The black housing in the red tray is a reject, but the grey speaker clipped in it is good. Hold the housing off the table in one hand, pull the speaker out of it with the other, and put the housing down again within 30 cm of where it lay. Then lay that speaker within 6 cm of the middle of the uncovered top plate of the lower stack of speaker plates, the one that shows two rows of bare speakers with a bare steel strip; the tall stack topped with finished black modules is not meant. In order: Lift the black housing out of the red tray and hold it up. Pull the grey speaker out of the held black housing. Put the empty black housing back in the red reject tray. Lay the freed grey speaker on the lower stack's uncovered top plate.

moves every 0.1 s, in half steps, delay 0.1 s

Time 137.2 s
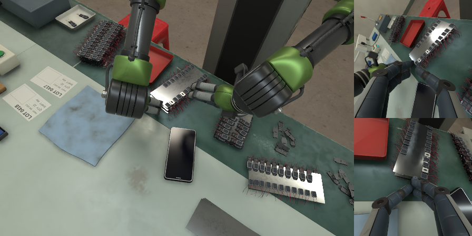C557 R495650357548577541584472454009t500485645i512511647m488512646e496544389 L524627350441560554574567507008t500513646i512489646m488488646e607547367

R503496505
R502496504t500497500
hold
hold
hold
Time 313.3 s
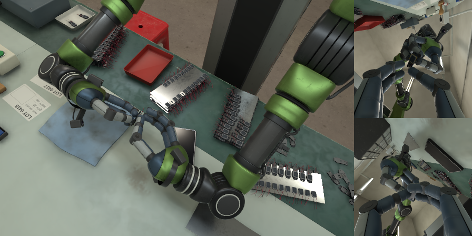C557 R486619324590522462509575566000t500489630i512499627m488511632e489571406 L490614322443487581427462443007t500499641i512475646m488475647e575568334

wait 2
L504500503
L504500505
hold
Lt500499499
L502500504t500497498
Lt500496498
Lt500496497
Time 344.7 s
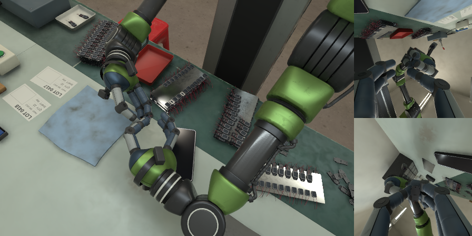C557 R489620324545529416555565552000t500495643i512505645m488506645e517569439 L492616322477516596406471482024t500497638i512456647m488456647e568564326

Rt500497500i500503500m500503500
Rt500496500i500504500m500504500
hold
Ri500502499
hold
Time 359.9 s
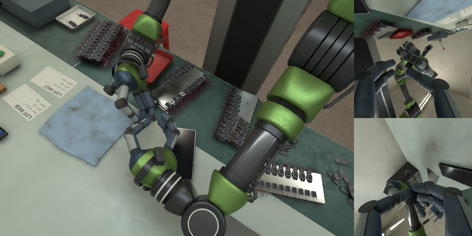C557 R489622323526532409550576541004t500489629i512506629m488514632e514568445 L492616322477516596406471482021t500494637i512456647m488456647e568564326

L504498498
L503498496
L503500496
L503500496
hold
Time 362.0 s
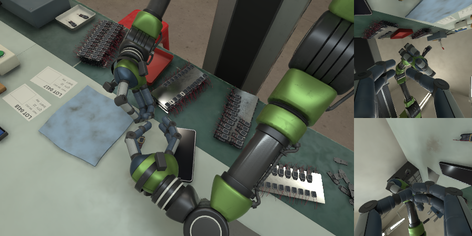C557 R489618325526532409550576541011t500485629i512512630m488514630e517567447 L493614317477516596406471482022t500495637i512456647m488456647e567563323

R492440535502496514500 L520460417487502506500
R495456527504492527500 L518466430475504512500
R497476517506488537500 L512478455464506517500
R501494511507486543500 L507490477457506521500
R501502506507484548500 L504496494455506521500
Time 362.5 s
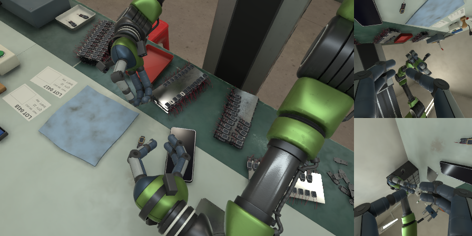C557 R488611330525539411534582546024t500479629i512520631m488520630e524564450 L496609304477530593408462490022t500495637i512456647m488456647e568561319

R502506504505484548500 L503498501456508523500
R502506504503484549500 L502500504456508523500
R503506501503484549500 L502500504455510526500
R503506501503484549500 L502502504455510526500
R503508501503482547500 L504502503457510525500
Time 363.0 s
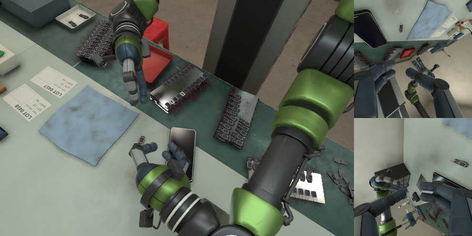C557 R488612330519549415500586550024t500479629i512520631m488520630e525564449 L497609304475554581416447509022t500495637i512456647m488456647e572565326

R502508504503482547500 L504502503457510525500
R502508504501482548500 L504502503457512525500
R504508503501482548500 L502502504457514525500
R503508501500480547500 L502502504457514525500
R503508501500480547500 L502502504457514525500
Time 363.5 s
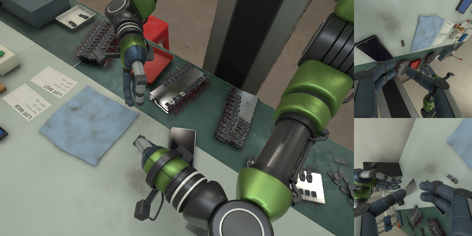C557 R488614330512555417466581549024t500479629i512520631m488520630e525565448 L497611304471571564427440533022t500495637i512456647m488456647e575567332

R501508502498480547500 L504504503457514525500
R502508504498480547500 L504504505459516526500
R502508504495480546500 L504504505459518526500
R504508503495478546500 L504502505459518526500
R504510503495478546500 L504504503459518526500
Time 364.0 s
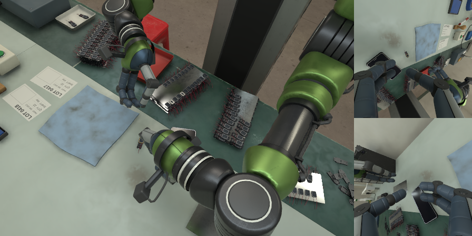C557 R488616331505556417436566541024t500479629i512520631m488520630e524565446 L497612304463581545442442557022t500495637i512456647m488456647e579569337

R504510503495478546500 L504504503459518526500
R502510504495478545500 L502504504459520526500
R502508504495476545500 L502504504461522525500
R502508504495476545500 L504504503461522525500
R501508502495474545500 L504506503461522525500
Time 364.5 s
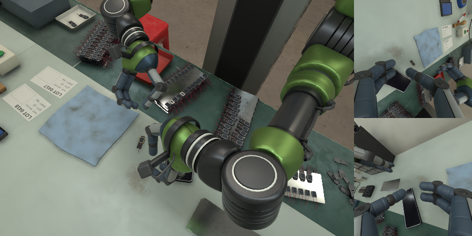C557 R488618331501553415414543527024t500479629i512520631m488520630e524566445 L497613304454584528461452579022t500495637i512456647m488456647e582571343

R501510502495474545500 L504506503462522527500
R502510504494474543500 L504506503462524527500
R502510504492474544500 L504504505462524527500
R502508504491474542500 L504504503462526527500
R502508504491472542500 L504506503464526526500
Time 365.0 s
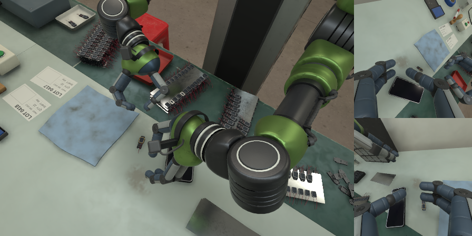C557 R488620331500549413402516509024t500479629i512520631m488520630e523566443 L497614304442580514482470594022t500495637i512456647m488456647e586572347

R502508504493472541500 L504506503464526526500
R501510502493472541500 L504506500463526524500
R501510502493470541500 L505506502463528524500
R499510503491470542500 L505506502465528523500
R500510504491470542500 L503506501465530525500
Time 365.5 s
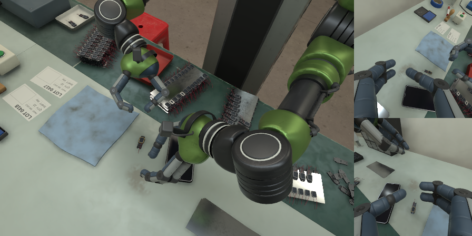C557 R488622331505544411401488489024t500479629i512520631m488520630e521567441 L498615303431572507503494600022t500495637i512456647m488456647e588572350

R500510504493470541500 L503506501467530524500
R502510504492468539500 L503508501467532524500
R501510502492468539500 L504508500467532524500
R499510503492468539500 L503506501467532524500
R499508503494466538500 L504506500466532523500
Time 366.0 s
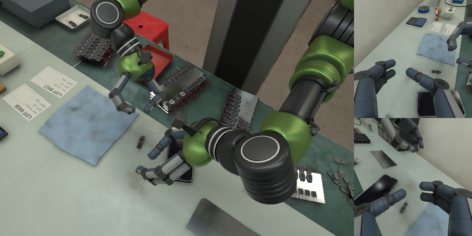C557 R488624332512541410413461471024t500479629i512520631m488520630e520568439 L498617303421561508523518596022t500495637i512456647m488456647e589572351

R499508503494466538500 L503506501466532523500
R499508503494466538500 L504508500466534523500
R501510502493466537500 L502506499469534524500
R501508502494468534500 L502506499472534520500
R501506502496476524500 L502504499480524514500
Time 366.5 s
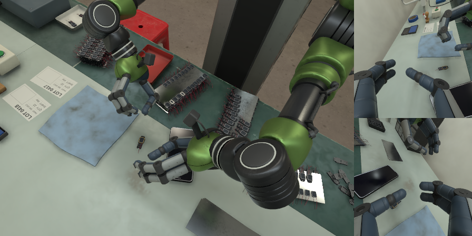C557 R488626332523541412434440455024t500479629i512520631m488520630e517569437 L498618303415551514539543582022t500495637i512456647m488456647e589572350

hold
hold
hold
hold
R501498502499498503500 L501498502498502501500
R501502502499490512500 L501500502490512507500
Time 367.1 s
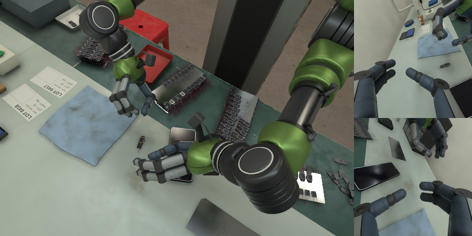C557 R488626332525541413440435452024t500479629i512520631m488520630e517569436 L498618303414549517542548577022t500495637i512456647m488456647e588572350

R501504502497478521500 L502504499482522513500
R500506500497470530500 L502506499475530518500
R498508501496466533500 L502506499472536520500
R499508503495464536500 L502506499472538520500
R499508503497462535500 L502506499472540520500
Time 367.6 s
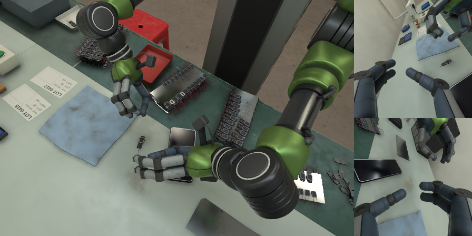C557 R488628332532544416460426446024t500479629i512520631m488520630e515570435 L498619303413543525548561562022t500495637i512456647m488456647e587572347

R501508502497462535500 L503506496474540519500
R500508500498462534500 L503506496474540519500
R501508502498462534500 L501506497474540519500
R500508500498462534500 L501506497473540517500
R500508500499462536500 L501504497473542517500
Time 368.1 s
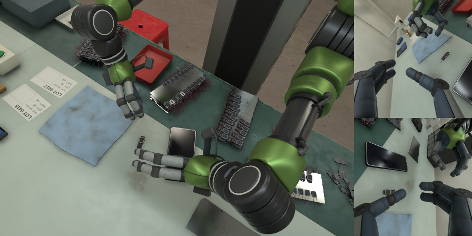C557 R488630332542551425493419441024t500479629i512520631m488520630e512571433 L498620302417538541552577536022t500495637i512456647m488456647e584571343

R500508500501462535500 L502504499475542516500
R501506502501460535500 L499504498475542516500
R501506502503460534500 L500506500476542516500
R501506502503460534500 L499504498476544516500
R500508500505462533500 L499504498476544514500
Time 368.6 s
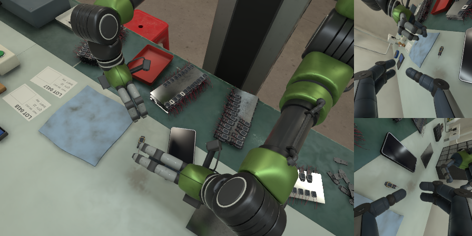C557 R488632333547562437527422444024t500479629i512520631m488520630e509571432 L498621302427537557549587507022t500495637i512456647m488456647e580569338

R500508500505462533500 L499504498477544513500
R502508499507462532500 L499504498477544513500
R503508501507462532500 L499504498477546513500
R503508501507462534500 L499504498479546512500
R503508501507462534500 L499504498479546512500
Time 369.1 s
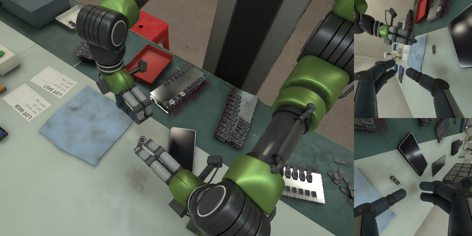C557 R488634333547574452557433452024t500479629i512520631m488520630e506572430 L498623302443541571539590479022t500495637i512456647m488456647e575567333

R503508501509462533500 L500504500480546509500
R503508501509462533500 L499504498480544509500
R503508501512464534500 L498502501482540509500
R504508500512464534500 L498502501486532507500
R504508498512464534500 L500500500489524505500
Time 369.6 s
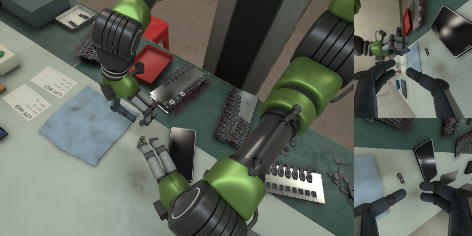C557 R488636333538587469581452467024t500479629i512520631m488520630e504572428 L498624302463548580523588458022t500495637i512456647m488456647e570565329

R504508498514464535500
R504508500514466535500 L501498502496508502500
R504510500517468536500
R505510502517468536500
R504510500517468536500
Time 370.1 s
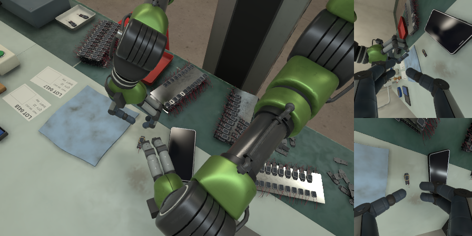C557 R488638333522596485596476484024t500479629i512520631m488520630e502572424 L498624302469550581518587453022t500495637i512456647m488456647e569565329

R504510500517470536500 L500500500
R504514500518472533500
R504518500516476530500
R504528500512482521500
R504536503506490513500
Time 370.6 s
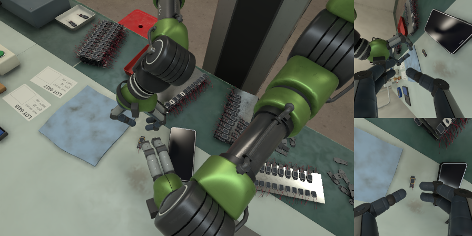C557 R488641333501600499600500502024t500479629i512520631m488520630e502572420 L498624302469550581518587453022t500495637i512456647m488456647e569565329

R501530502
hold
hold
R501500502
hold
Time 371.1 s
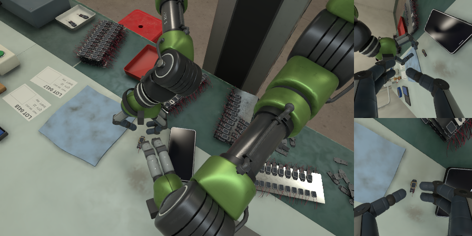C557 R488646334497600500600503505024t500479629i512520631m488520630e502572419 L498624302469550581518587453022t500495637i512456647m488456647e569565329

hold
R503508501
R502518499
R502530499
R502538499500502500500 L501498502
R503538501
R503534501
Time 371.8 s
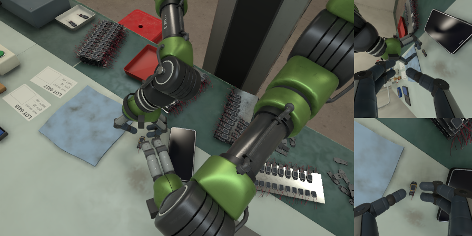C557 R489651333497600501600503504024t500479629i512520631m488520630e502572417 L498624302469550581518587453022t500495637i512456647m488456647e569565329

R500522500
hold
hold
R501500502
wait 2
R501506502
R501512502
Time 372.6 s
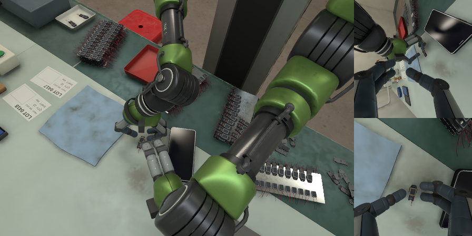C557 R489654333497600501600503504024t500479629i512520631m488520630e502572416 L498624302469550581518587453022t500495637i512456647m488456647e569565329

R498518501
R498518501500502500500
hold
hold
R501502502
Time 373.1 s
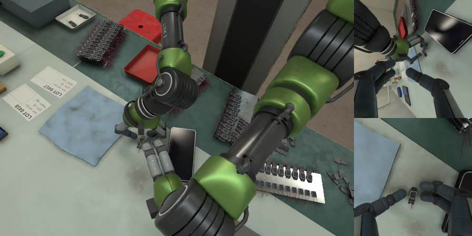C557 R488657333497600501600503503024t500479629i512520631m488520630e502572414 L498624302469550581518587453022t500495637i512456647m488456647e569565329

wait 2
Rt500504500i500495500m500495500
hold
Rt500504500i500495500
Rt500504501i500495500m500495500
Rt500504501i500495500
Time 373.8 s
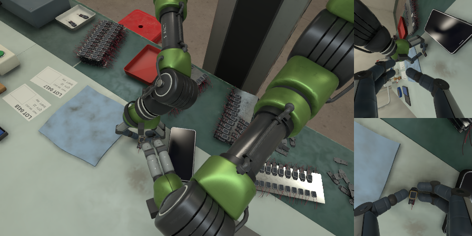C557 R488657333497600501600503503015t500483629i512515630m488515630e502572414 L498624302469550581518587453022t500495637i512456647m488456647e569565329

Rt500504501i500495500m500496500
Rt500504500i500495500m500495500
Rt500499500i500495500m500500501
Ri500495500m500501500
Rt500501500i500500499m500499499
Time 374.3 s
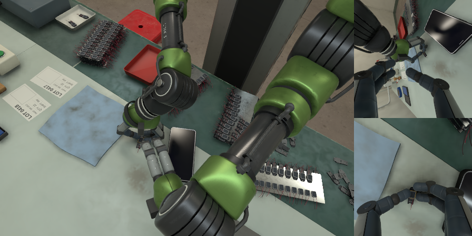C557 R488657333497600500600503503006t500487629i512507631m488512631e502572414 L498624302469550581518587453022t500495637i512456647m488456647e569565329

Rt500504499i500500499m500498499
Ri500500499m500497499
hold
Rm500496499
Rt500504498
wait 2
Rt500505497i500498499m500494498
Rt500506497
Ri500497499m500493497
Rt500507496i500498499
Rt500508496i500498499
Ri500498499m500492496
hold
Rt500509495m500491496
hold
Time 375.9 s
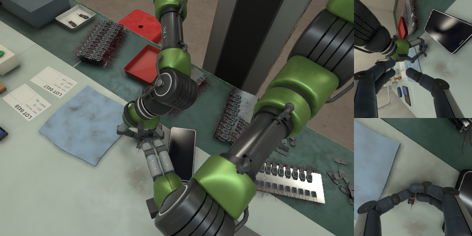C557 R488657333497600500600503503002t500488629i512502628m488513631e502572414 L498624302469550581518587453022t500495637i512456647m488456647e569565329

hold
R502498504
R501496502
R501492502
R501488502
R501484502i500499499m500488493
R501482502
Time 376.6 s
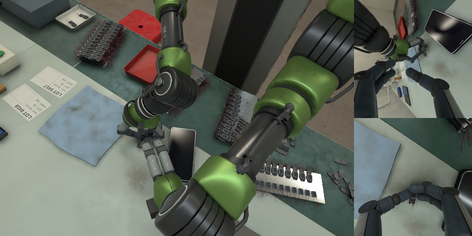C557 R488656333497600501600503503001t500490628i512502628m488514633e502572415 L498624302469550581518587453022t500495637i512456647m488456647e569565329

R501486502
hold
hold
hold
R500494500501494502500t500507497i500499500m500486492
R500490500501490502500
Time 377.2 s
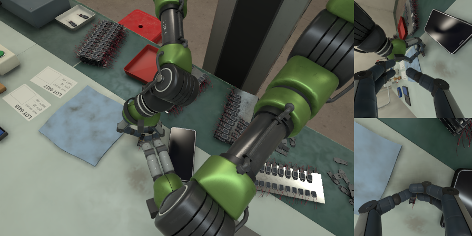C557 R488654333497600501600503503001t500490628i512502627m488514633e502572416 L498624302469550581518587453022t500495637i512456647m488456647e569565329

R499486498500482500500
R497484499500478500500
R497482499500476500500
R497480499500476500500
R497480499500474500500
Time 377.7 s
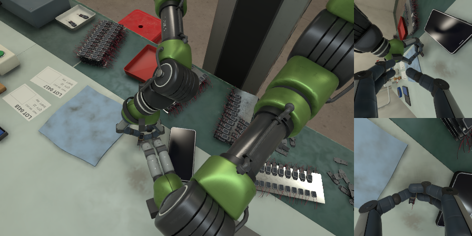C557 R488651333496600501599503516001t500489629i512501627m488514632e502572418 L498624302469550581518587453022t500495637i512456647m488456647e569565329

R497480499500474500500
R499480498498474501500
R498478496497474499500
R497480499497474499500
R497478499500474500500
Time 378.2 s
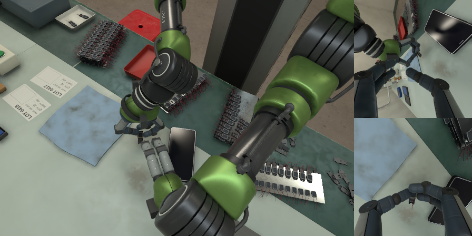C557 R487647332497600500594503533001t500489629i512501627m488514632e501572422 L498624302469550581518587453022t500495637i512456647m488456647e569565329

R497480499500474500500
R499480498500474500500
R497480499500474500500
R498480496500476500500i500499500m500486491
R497482499500478500500
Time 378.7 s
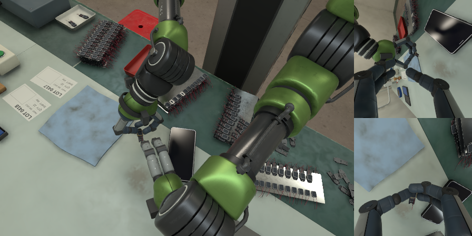C557 R487643332497600499587503549001t500489629i512501627m488514632e501572426 L498624302469550581518587453022t500495637i512456647m488456647e569565329

R499484498498482501500
R498490501498486501500
hold
R501496502
R501498502500500500500
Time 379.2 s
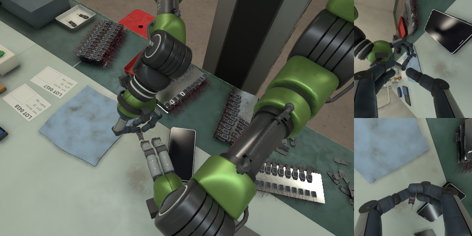C557 R486641331497600498581504558001t500489630i512501627m488513632e502572427 L498624302469550581518587453022t500495637i512456647m488456647e569565329

hold
hold
hold
Lt500513508i500513500m500513500
Lt500514508i500512500m500512500
Li500511500m500512500
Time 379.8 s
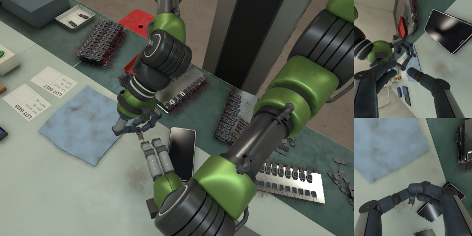C557 R486641331497600499581503558001t500489630i512501627m488513632e502572427 L498624302469550581518587453023t500504643i512465647m488464647e569565329

Li500510500m500510500
Lt500502501i500510500m500510500
Li500510500m500510500
Li500507500m500507500
hold
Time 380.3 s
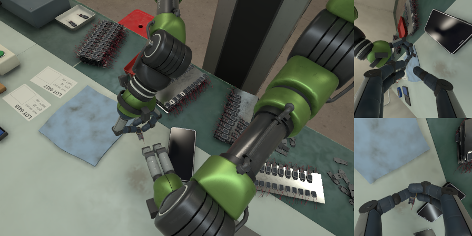C557 R486641331497600499582503558001t500489630i512501627m488513632e502572427 L498624302469550581518587453014t500509645i512478647m488478647e569565329

hold
L500508509
L496518515503500501500
L492532526
L490540531503500501500
L488546535504500503500
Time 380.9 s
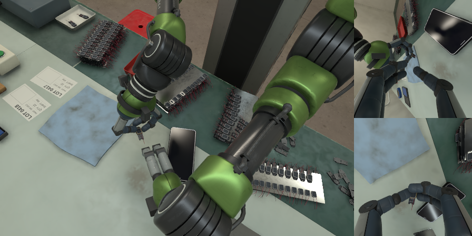C557 R486641331497600499582503558001t500489630i512501627m488513632e502572427 L497627304469549581517587454012t500509645i512480647m488480647e568565329

L489548536
L489550538504500503500
L489548536503500501500
L489544534503500501500
L491536527503500501500
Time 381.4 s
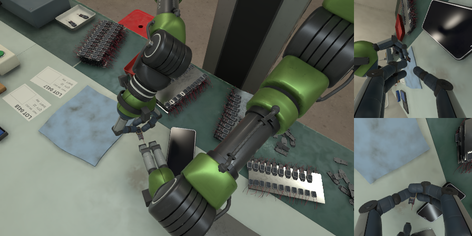C557 R486641331497600499582503558001t500489630i512501627m488513632e502572427 L495637311469547583516588456012t500509645i512480647m488480647e566564330

L495524518
hold
hold
L502500504
hold
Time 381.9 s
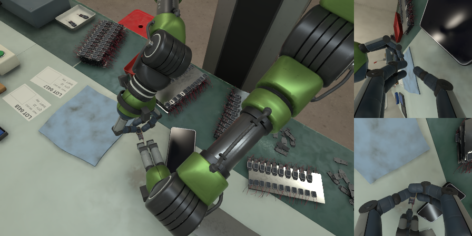C557 R486641331497600499581503558001t500489630i512501627m488513632e502572427 L494641313469546583516589457012t500509645i512480647m488480647e565564329

hold
hold
Lt500497499i500504500m500504500
hold
hold
hold
